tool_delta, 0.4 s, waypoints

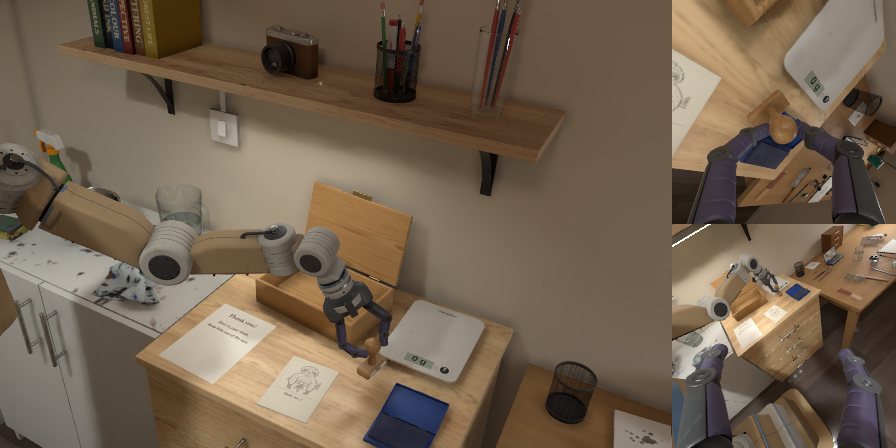R -409 518 500, 67 54 50, 37 35 -86, 126, tips 0 -74 146, 0 74 147. L 98 789 887, 47 88 -2, 85 -45 29, 25, tips 0 20 146, 0 -22 146. Camera 889, 2 51 86, 100 -3 0

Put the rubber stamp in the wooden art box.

R500500500500500500500 L561521438499508485485t500491497i500514496
